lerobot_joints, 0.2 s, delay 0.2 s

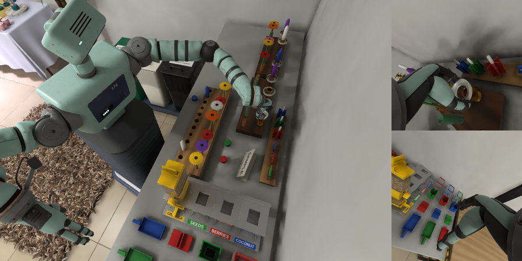R joints 44 127 -12 114 137 -75 51, 429 -366 392, -2 5 -100, 100 -2 -2, 81, tips 13 -10 103, 18 89 104, 3 90 105. L joints 79 58 -67 73 85 -110 136, 642 374 116, 0 0 -100, -39 -92 0, 48, tips 13 -8 104, 18 -68 105, 3 -69 105. Torso joints 192. Base. Camera 746 -256 898, -35 42 -84, 84 54 -7
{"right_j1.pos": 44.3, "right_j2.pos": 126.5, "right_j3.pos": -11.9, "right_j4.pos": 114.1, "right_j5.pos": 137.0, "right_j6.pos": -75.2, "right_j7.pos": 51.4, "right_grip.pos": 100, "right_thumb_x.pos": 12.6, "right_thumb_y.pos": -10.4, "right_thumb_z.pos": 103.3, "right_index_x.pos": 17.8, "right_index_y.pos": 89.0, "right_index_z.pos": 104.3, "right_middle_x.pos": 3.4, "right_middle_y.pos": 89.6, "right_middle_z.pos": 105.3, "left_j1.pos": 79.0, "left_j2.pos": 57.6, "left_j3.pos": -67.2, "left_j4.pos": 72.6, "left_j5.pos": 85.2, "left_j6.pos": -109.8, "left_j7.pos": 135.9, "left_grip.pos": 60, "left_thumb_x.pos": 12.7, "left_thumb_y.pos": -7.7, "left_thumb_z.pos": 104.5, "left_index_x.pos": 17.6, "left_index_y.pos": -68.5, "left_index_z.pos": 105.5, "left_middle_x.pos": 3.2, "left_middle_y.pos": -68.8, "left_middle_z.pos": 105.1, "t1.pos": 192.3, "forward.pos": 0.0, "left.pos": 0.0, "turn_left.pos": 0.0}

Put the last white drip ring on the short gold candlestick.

{"right_j1.pos": 44.2, "right_j2.pos": 126.5, "right_j3.pos": -11.8, "right_j4.pos": 114.0, "right_j5.pos": 137.0, "right_j6.pos": -75.2, "right_j7.pos": 51.4, "right_grip.pos": 100, "right_thumb_x.pos": 12.6, "right_thumb_y.pos": -10.3, "right_thumb_z.pos": 103.3, "right_index_x.pos": 17.8, "right_index_y.pos": 89.0, "right_index_z.pos": 104.3, "right_middle_x.pos": 3.4, "right_middle_y.pos": 89.6, "right_middle_z.pos": 105.3, "left_j1.pos": 78.5, "left_j2.pos": 56.8, "left_j3.pos": -67.3, "left_j4.pos": 71.5, "left_j5.pos": 83.3, "left_j6.pos": -108.1, "left_j7.pos": 135.4, "left_grip.pos": 41, "left_thumb_x.pos": 12.8, "left_thumb_y.pos": -21.7, "left_thumb_z.pos": 103.5, "left_index_x.pos": 17.9, "left_index_y.pos": -61.9, "left_index_z.pos": 104.2, "left_middle_x.pos": 3.6, "left_middle_y.pos": -62.5, "left_middle_z.pos": 104.1, "t1.pos": 192.3, "forward.pos": 0.0, "left.pos": -0.1, "turn_left.pos": 0.0}
